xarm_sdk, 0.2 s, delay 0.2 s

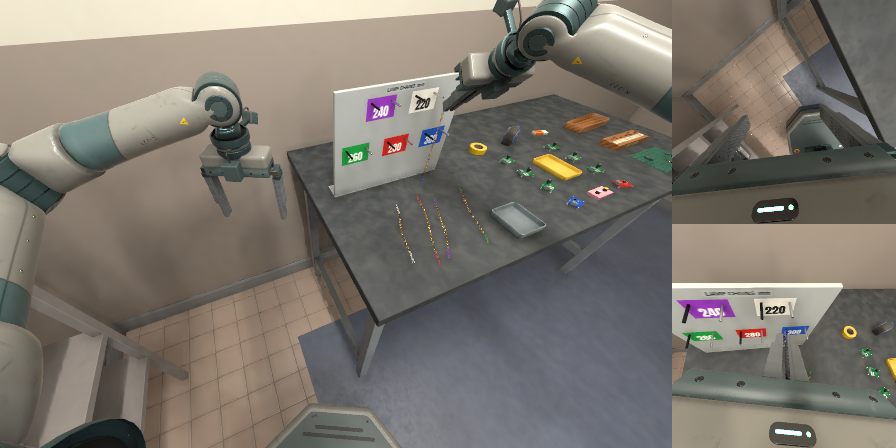R 789 -237 1136, 69 17 -71, 24 -97 0, 6. L 557 230 963, 0 0 -100, 0 -100 0, 128. Base. Camera 136 5 1384, 68 4 -73, 6 -100 0
right.set_servo_cartesian([789.5, -237.5, 1135.8, 179.9, -45.1, 13.7])
right.set_gripper_position(38)
left.set_servo_cartesian([556.8, 229.5, 963.2, -180.0, 0.1, 0.0])
left.set_gripper_position(850)
base.move(0.0, 0.0, 0.0)

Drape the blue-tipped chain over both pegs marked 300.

right.set_servo_cartesian([816.6, -221.3, 1088.5, 179.9, -45.0, 13.7])
right.set_gripper_position(0)
left.set_servo_cartesian([556.8, 229.4, 963.1, -180.0, 0.1, 0.0])
base.move(0.0, 0.2, 0.0)
